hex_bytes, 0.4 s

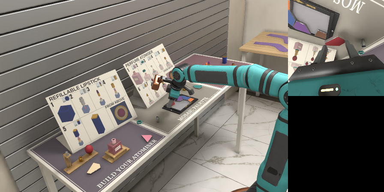R 71 740 1283, -31 89 33, -21 27 -94, 58. Camera 1701, -5 47 88, 100 10 0

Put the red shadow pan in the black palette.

8B063085C53F8153068C1
